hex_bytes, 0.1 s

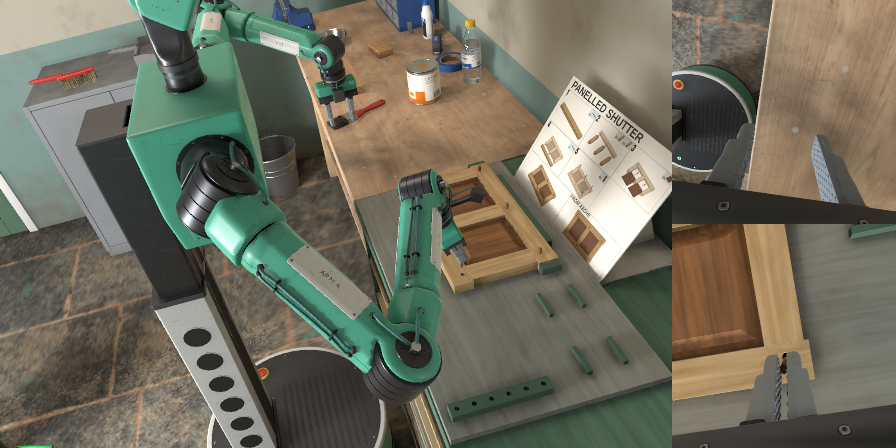R 111 885 905, 33 94 7, 20 0 -98, 6. L -134 842 1483, 0 100 0, 98 -1 20, 50. Base. Camera 1870, -11 64 76, 98 18 0

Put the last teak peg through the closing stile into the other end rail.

7F57FB82E800800800FFF8008008008008008008C3800800800
